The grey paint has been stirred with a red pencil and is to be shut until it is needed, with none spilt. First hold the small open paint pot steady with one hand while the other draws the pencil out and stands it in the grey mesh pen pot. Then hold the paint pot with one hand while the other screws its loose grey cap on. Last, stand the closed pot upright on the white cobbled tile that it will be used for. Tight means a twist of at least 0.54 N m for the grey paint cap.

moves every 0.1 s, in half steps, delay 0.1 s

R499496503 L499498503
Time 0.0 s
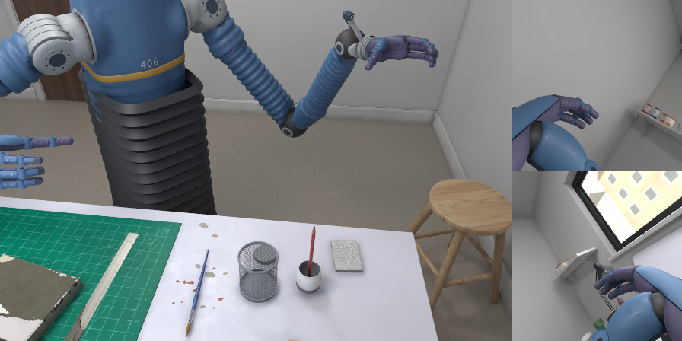C537 R410601396600504504505470405116t515473639i523611642m506611642r489611637e252647464 L580595477487498401404526512116t515527639i523389642m506389642r489389637e534705594

hold
Lr500512501
Lr499550491
L502496504i501500500r500573464
Lr502563437
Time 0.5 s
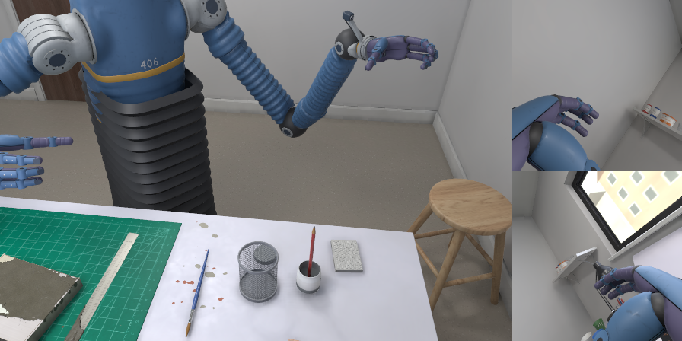C537 R409601396600504504505470405116t515473639i523611642m506611642r489611637e252647465 L580595477487498401404526512116t515527639i523389642m506389642r489439627e534705594

Lr502530444
hold
Lr501500491
hold
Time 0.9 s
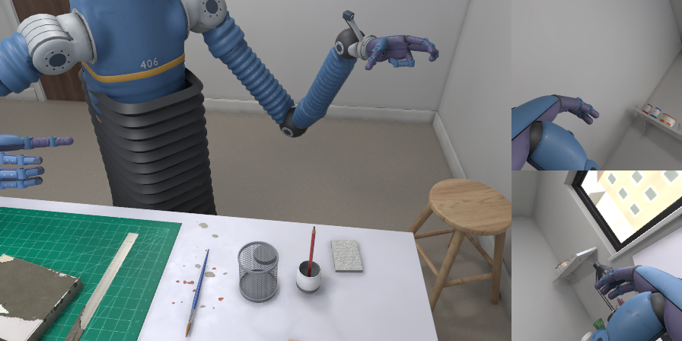C537 R409601396600504504505470405116t515473639i523611642m506611642r489611637e252647465 L580595477487498401404526512116t515527639i524389642m506389642r491468572e534705594

Lr500500499
Rr500488501
Rr499450491
Ri501500500r500427464
Rr502437437
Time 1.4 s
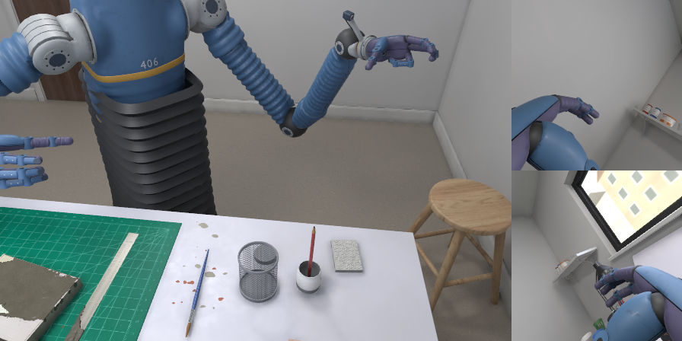C537 R409601396600504504505470405116t515473639i523611642m506611642r489561627e252647465 L580595477487499401404526512116t515527639i524389642m506389642r491469571e534705594

Rr502470444
hold
Rr501500491
hold
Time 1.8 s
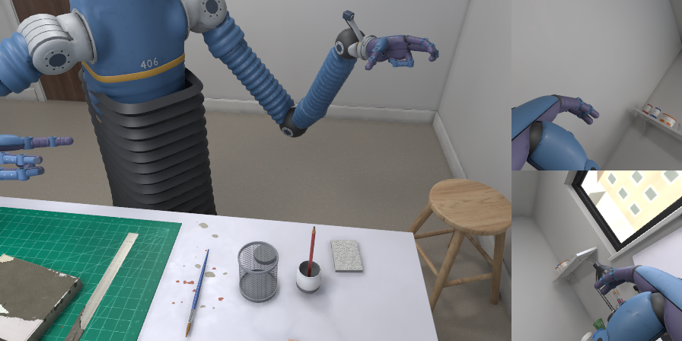C537 R409601396600504504505470405116t515473639i524611642m506611642r491531572e252647465 L580595477487499401404526512116t515527639i524389642m506389642r491469571e534705594

R506496503t500503501i500496500m500496500r500500499 L499500498500502500500t500497501i500504500m500504500
R514496501499498503500t500507502i500493500m500493500 L496506488502506499500t500493502i500507500m500507500
R530496497501498506500t500510502i500490500m500490500 L489514472504514500500t500490502i500510500m500510500
R548498497501496511500t500511502i500490500m500489500 L484520454508522498500t500489502i500510500m500511500
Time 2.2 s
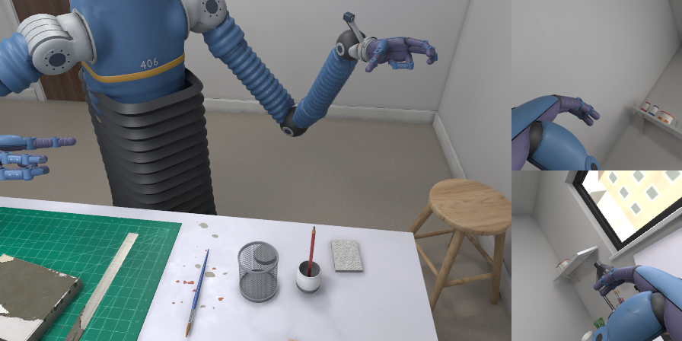C537 R412601396600505505506470405114t515477640i524605642m506606642r491531571e252647463 L579597475484500401405526515113t515523640i524395642m506394642r491469571e535704595

R552498495501496511500t500510504i500489500m500489500e515438444 L485520451508522498500t500490503i500511500m500511500
R541498496500496509500t500510502i500489500m500489500 L488518461508518498500t500490502i500511500m500511500
R531498499502496508500t500511500i500489500m500489500 L487512471506516499500t500489501i500502500m500502500r500500499
R530496500502496508500t500511498i500489500m500489500 L488510473504514500500t500477502i499507500m500507499r500500497
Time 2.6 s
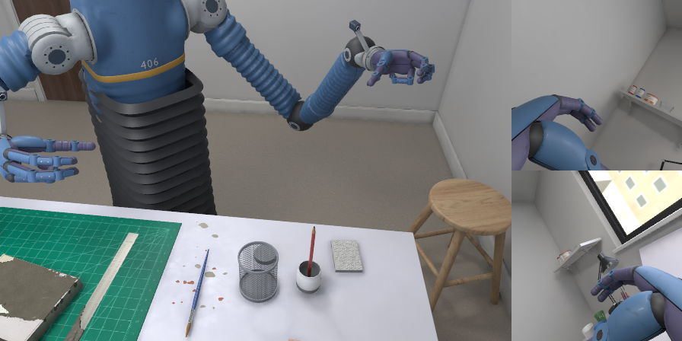C537 R421602394599512508511472405085t515491644i524591642m506592642r491531571e255635453 L575602465470506405408526531085t515509645i524408642m506408642r491469571e541699597

R531496499501498506500t500501498i500489500m500489500 L490512473504512500500t500501497i500502500m500502500r501500500
R531498499501498506500t500501500i500489500m500489500 L491512471506514499500t500505498i500503500m500503500r500500501
R529498498501498506500t500503498i500489500m500489500 L492510473505514497500
R527496499499498507500t500508499i500489500m500489500 L491510475504512498500t500494503i500505500m500505500r500500499
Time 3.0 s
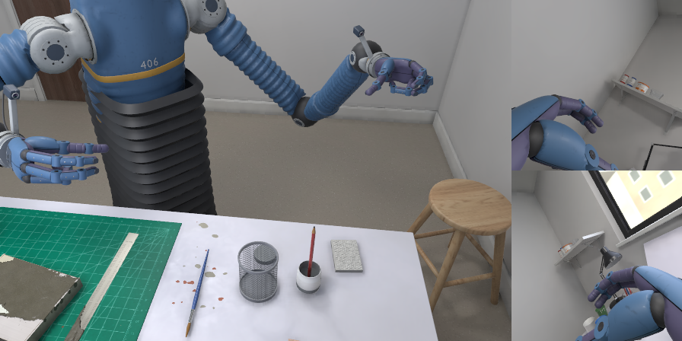C537 R429602394598517511515474405065t515496643i524576642m506576642r491531571e259625444 L572605458459510409413525542081t515507642i524411642m506411642r491469570e547694598

R525496500501498506500t500507501i500489500m500489500 L490510478504510500500t500480505i499512499m500512498r500500496
R525496500501498506500t500508501i500495500m500495500 L490508478504510500500t500501498i500499500m500499500r500500501
R525498500501498506500t500509501i500495500m500495500 L492508477504510498500t500507495r500500502
R524498498501498506500t500511501i500497500m500496500 L492510477504510498500
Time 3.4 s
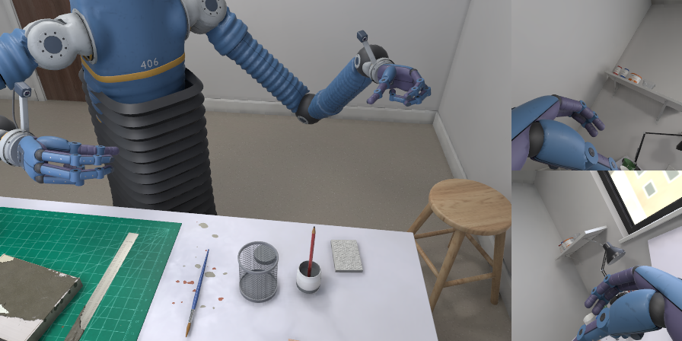C537 R434602393597521512517475405047t515504644i524566642m506567642r491531571e262622440 L570608453453513413416524548068t515499645i523416642m506416641r491469569e549692597

R527496499500498504500t500511501 L493508479504512500500
R527496499500498504500m501500500e534532475 L493508479504512500500
R528498501501496506500t500510501i499494498m500495498r500500498e537536476 L493508479504510498500
R539498497500496509500t500501500i500499500m501500500r501500500e548544467 L485516465506514499500
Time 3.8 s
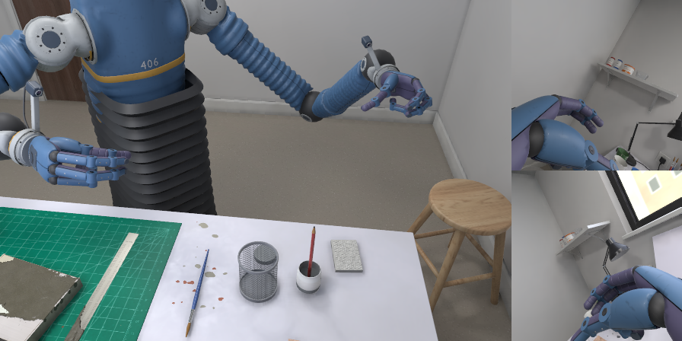C537 R440603392596525515521477405030t515517645i524562642m506563642r491531570e270627434 L568611447446516418421523557080t515506642i524411642m506411642r491469571e552688595

R566498492500494513500t500502500i500501500m500500501e588568448 L477528440510526497500
R590504490503492519500t500507500i500499500m500499500r500501500e619574434 L471546418514534497500
R605508489505490522500t500502500i500501500m500501500r499500500 L470554407516538496500
R610512489503490523500 L467562402516540496500
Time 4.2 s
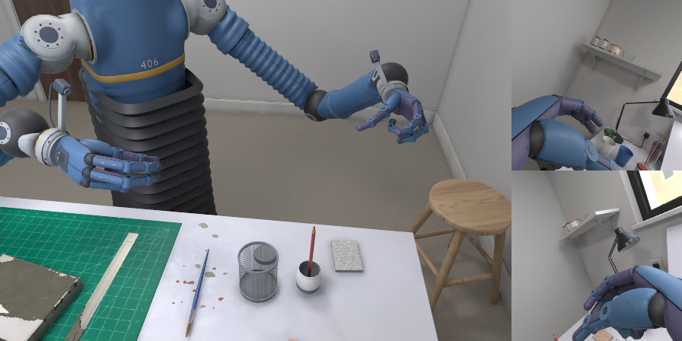C537 R458606390591536521529482406023t515523645i524561642m506561642r491532570e292639422 L561621431429525434437518575080t515506642i524411642m506411642r491469571e556681582

R612514489503490523500 L466566403516540496500
R612520489503490523500 L463574406516540496500
R610526489503492523500 L465578410516538496500
R607530488503492523500 L466580412514536497500
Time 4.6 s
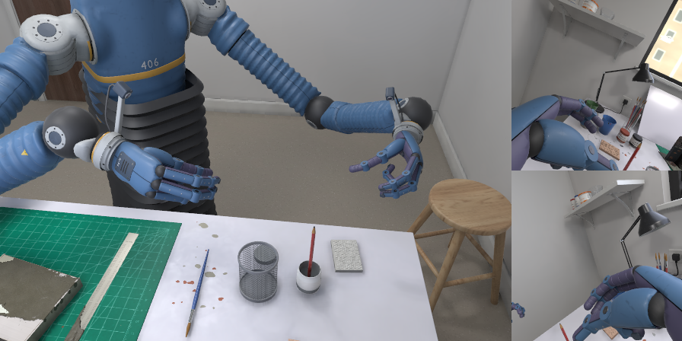C537 R479610388582549529538490408027t515520645i524562642m507563642r491532570e313642413 L554636414415532458459510591080t515506642i524411642m506411642r491469571e553677565

R603532488502492521500 L468580415514534497500
R593528491502492520500e607492479 L469574421513530495500
R568520495500494513500e578490485 L476554443509522495500
R542508498500498509500 L484532466505514497500
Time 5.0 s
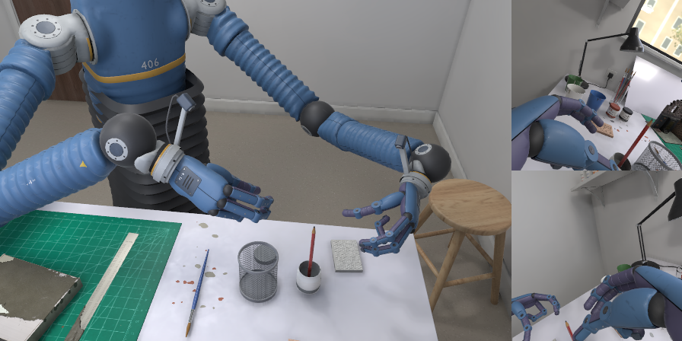C537 R501619385571561536546499411027t515520645i524562642m507563642r491532570e342641406 L547654396408536485485501599080t515506642i524411642m506411642r491468571e545667537

R518502499 L493516488504506498500
R506496503
hold
L499496503
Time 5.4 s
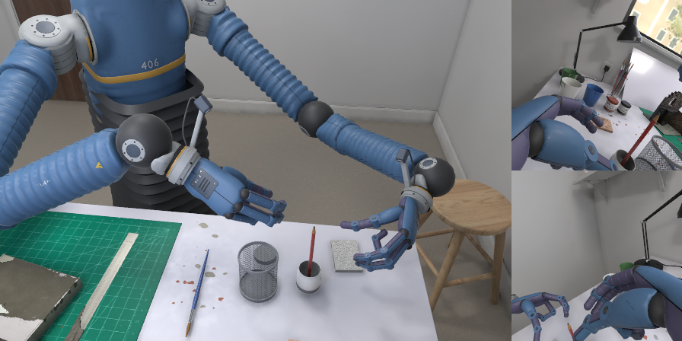C537 R503620385570562536545500411027t515520645i524562642m507563642r491532570e345640405 L546656395408537489488500599080t515506642i524411642m506411642r491468571e544665534

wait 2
R499494503 L500494504
R500492504
L500494504
hold
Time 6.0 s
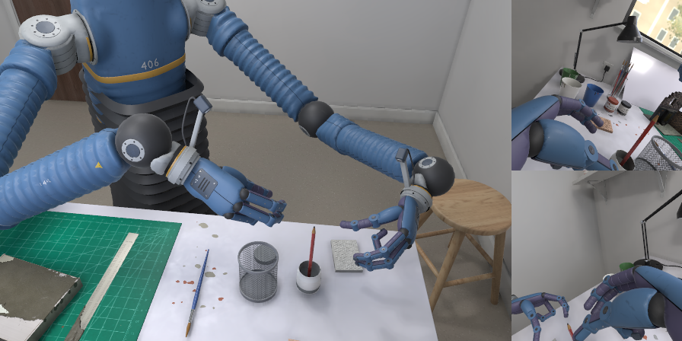C537 R503619385570562535545500411027t515520645i524562642m507563642r491532570e345640405 L546656395408537488488500599080t515506642i524411642m506411642r491468571e544665534

hold
hold
Re494480497
Re481456490
Re477442487
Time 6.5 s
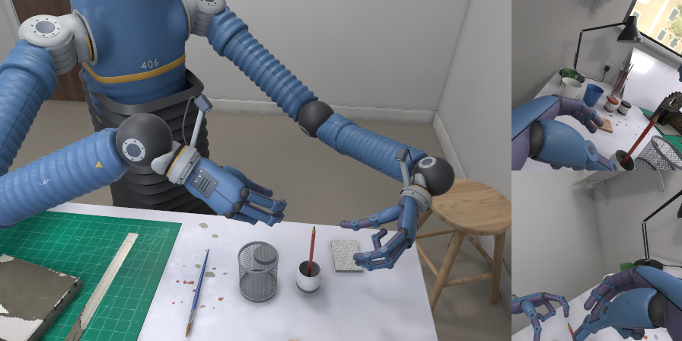C537 R503620385570562536545500411027t515520645i524562642m507563642r491532570e344639405 L546656395408537488487500599080t515506642i524411642m506411642r491468571e544665534

Re480444488
Re484442491
Re485444492
R500494504e487444493
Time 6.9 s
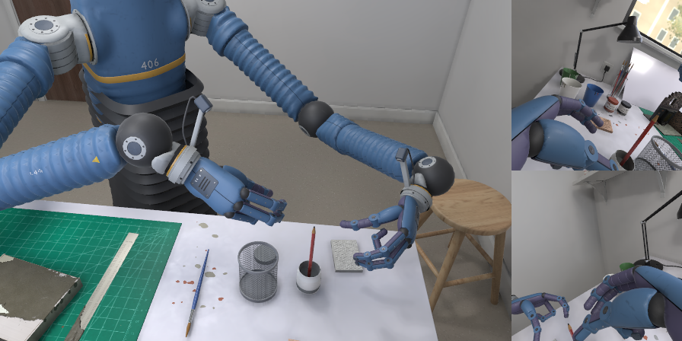C537 R503619385570562535545500411027t515520645i524562642m507563642r491532570e338626402 L546656395408537488487500599080t515506642i524411642m506411642r491468571e544665534

Re490446494
Re491446496
Re494446497
Re496446497
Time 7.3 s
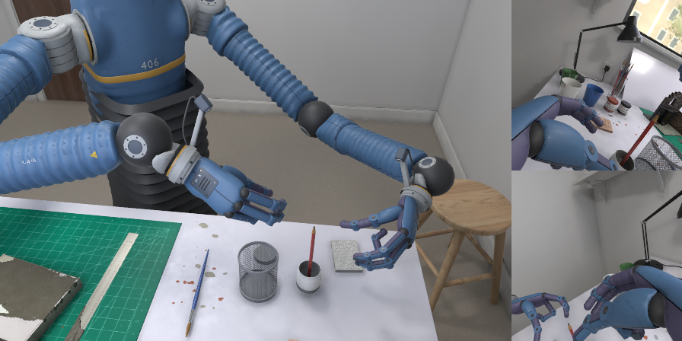C537 R503619385570562535545500411027t515520645i524562642m507563642r491532570e335613401 L546656395408537488488500599080t515506642i524411642m506411642r491468571e544665534

Re499448498
Re500446500
Re503444501
Re501446502
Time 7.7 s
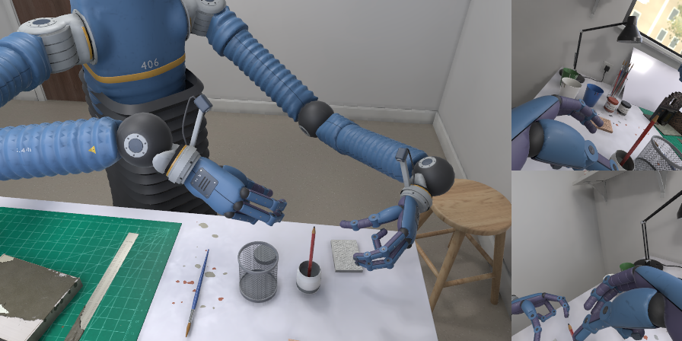C537 R503619385570562536545500411027t515520645i524562642m507563642r491532570e333601401 L546656395408537488487500599080t515506642i524411642m506411642r491468571e544665534

R499498503500500500500e504448503
Re506446503 L501496502
hold
R499496503e509488500
